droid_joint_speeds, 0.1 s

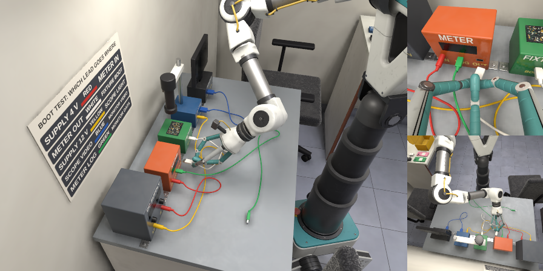R joints 71 23 -129 112 12 -84 -106, 544 -47 842, 69 -13 -72, -54 -75 -38, 9, tips 0 -6 198, 4 5 195, 18 -10 179. Torso joints 470. Base. Camera 624 592 1635, -12 -69 -71, -99 16 0

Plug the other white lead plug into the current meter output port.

[-0.17, 0.29, 0.14, 0.02, -0.43, 0.29, -0.33, 0.97, 0.000, 0.000, 0.000, 0.000, 0.000, 0.000, 0.000, 0.000, 0.000, -0.004, 0.000, 0.000, 0.00]
